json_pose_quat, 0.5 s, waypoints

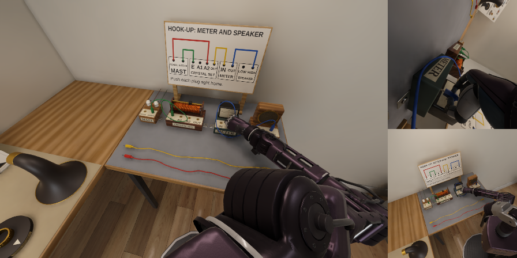R 315 -532 72, 60 -76 -26, 80 60 6, 2, tips 15 28 90, 15 47 91, 6 37 53, -9 36 47, -18 35 43. Base. Head -46 49. Camera 103 -59 558, 46 -47 -75, -72 -70 0
{"arm": {"position": [0.315, -0.532, 0.072], "rotation": [0.557, 0.371, 0.701, -0.248], "gripper": 0.002, "thumb": [0.015, 0.028, 0.090], "index": [0.015, 0.047, 0.091], "middle": [0.006, 0.037, 0.053], "ring": [-0.009, 0.036, 0.047], "little": [-0.018, 0.035, 0.043]}, "base": [0.000, 0.000, 0.000], "head": [-0.799, 0.850]}

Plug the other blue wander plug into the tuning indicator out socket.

{"arm": {"position": [0.314, -0.533, 0.061], "rotation": [0.561, 0.377, 0.698, -0.239], "gripper": 0.000, "thumb": [0.018, 0.048, 0.079], "index": [0.020, 0.030, 0.078]}}
